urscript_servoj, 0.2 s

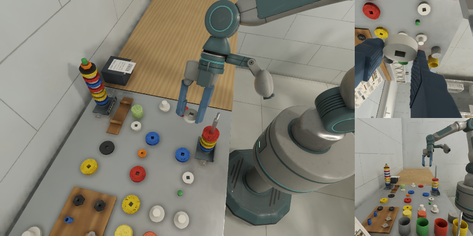R joints -20 10 106 38 62 -88, 448 291 271, -8 54 -84, -100 -3 8, 40. Torso joints 89. Camera 384 591 714, 21 -51 -83, -90 -44 4
servoj([-0.3432, 0.1711, 1.8545, 0.6549, 1.0848, -1.5379])
rq_move(142)
set_torso([0.089])

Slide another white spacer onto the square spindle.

servoj([-0.3002, 0.0884, 1.8753, 0.6299, 1.2360, -1.6286])
rq_move(181)
